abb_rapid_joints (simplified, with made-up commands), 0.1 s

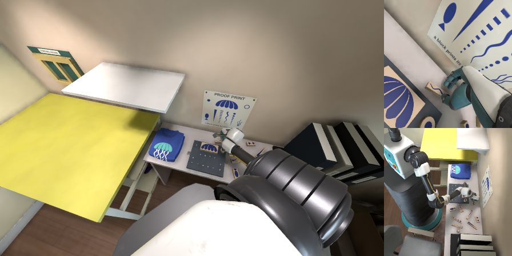R joints -17 36 87 6 -42 51, 339 -510 44, 0 0 -100, 81 -58 0, 19, tips 15 31 123, 23 66 125, 7 65 125, -10 40 65, -22 39 59. Torso joints 410. Base. Head -34 52. Camera 56 -48 806, 51 -35 -79, -57 -82 0
MoveAbsJ [-16.8,36.0,86.8,6.5,-42.2,50.8], v10, fine, tool0;
g_MoveTo 19.3;
Set_thumb [15.5,31.1,123.4];
Set_index [23.2,65.8,124.7];
Set_middle [6.5,65.1,124.7];
Set_ring [-9.6,40.3,65.0];
Set_little [-21.5,39.0,58.5];
Set_torso [409.8];
Set_base [0.0,0.0,0.0];
Set_head [-34.5,51.5];

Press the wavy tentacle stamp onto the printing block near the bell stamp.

MoveAbsJ [-16.7,35.8,86.5,6.2,-41.9,50.7], v20, fine, tool0;
g_MoveTo 26.6;
Set_thumb [14.9,25.9,124.5];
Set_index [23.3,67.4,125.2];
Set_middle [6.5,67.6,125.4];
Set_ring [-9.7,40.6,65.5];
Set_little [-21.4,39.1,59.6];
Set_base [0.0,0.1,0.0];
Set_head [-34.3,51.5];
